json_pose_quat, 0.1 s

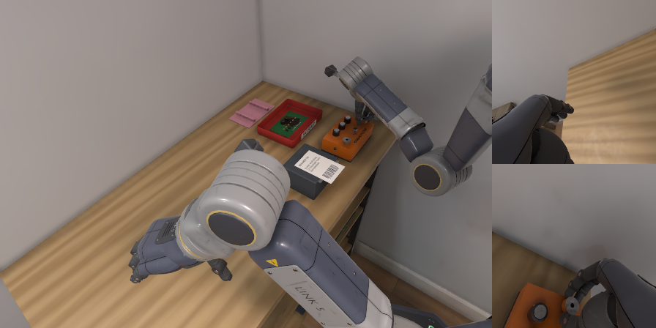R 284 -521 74, 0 0 -100, -59 -81 0, 19, tips 16 29 125, 24 62 125, 6 62 125, -10 43 56, -22 42 51. L 554 153 276, 0 0 -100, -100 0 0, 96, tips 15 12 123, 21 -106 124, 4 -106 125, -13 -107 122, -28 -104 102. Base. Camera 377 324 697, 25 -66 -71, -96 -27 -9
{"right": {"position": [0.284, -0.521, 0.074], "rotation": [0.001, 0.951, -0.310, -0.001], "gripper": 0.019, "thumb": [0.016, 0.029, 0.125], "index": [0.024, 0.062, 0.125], "middle": [0.006, 0.062, 0.125], "ring": [-0.010, 0.043, 0.056], "little": [-0.022, 0.042, 0.051]}, "left": {"position": [0.554, 0.153, 0.276], "rotation": [0.001, 0.707, -0.707, -0.001], "gripper": 0.096, "thumb": [0.015, 0.012, 0.123], "index": [0.021, -0.106, 0.124], "middle": [0.004, -0.106, 0.125], "ring": [-0.013, -0.107, 0.122], "little": [-0.028, -0.104, 0.102]}, "base": [0.000, 0.000, 0.000]}

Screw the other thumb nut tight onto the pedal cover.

{"right": {"position": [0.282, -0.519, 0.075], "rotation": [0.001, 0.997, -0.080, -0.001], "gripper": 0.024, "thumb": [0.015, 0.026, 0.125], "index": [0.024, 0.065, 0.125], "middle": [0.006, 0.066, 0.125], "little": [-0.021, 0.041, 0.052]}, "left": {"position": [0.553, 0.154, 0.277], "rotation": [0.000, 0.707, -0.707, -0.001]}}
